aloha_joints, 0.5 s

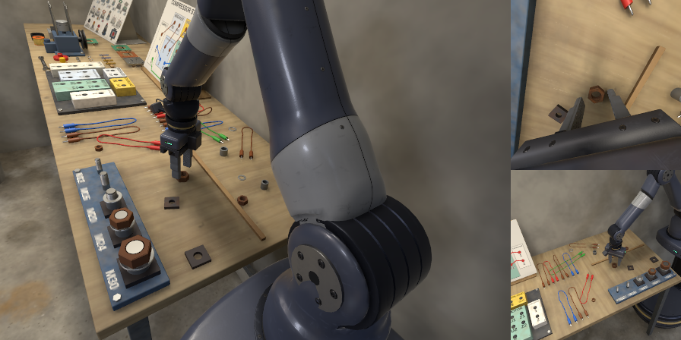R joints 7 49 86 0 45 -39, 532 -57 37, 1 0 -100, 53 -85 1, 46. Torso joints 550. Base. Camera 14 225 483, 55 -59 -59, -65 -75 15
[0.120, 0.848, 1.502, -0.001, 0.778, -0.673, 0.41, 0.550, 0.000, 0.000, 0.000]

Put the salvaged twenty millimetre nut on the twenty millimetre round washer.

[0.121, 0.871, 1.497, 0.000, 0.759, -0.674, 0.41, 0.550, 0.000, 0.000, 0.000]
